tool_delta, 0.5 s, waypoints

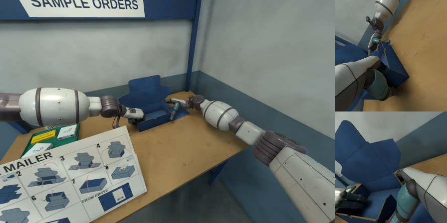R -24 526 630, -79 46 -40, -45 0 89, 119, tips 20 -37 138, 30 145 144, 6 142 147. L -205 540 526, -17 94 30, -88 0 -48, 15, tips 21 -43 153, 30 -78 154, 6 -77 155. Base. Head 3 40. Camera 567, 0 64 77, 100 0 0

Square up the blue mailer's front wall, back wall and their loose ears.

R500503504499500500500t502503502i499496501m500499500 L501499500500500500485t502494498i500501500m500500499 B500500500
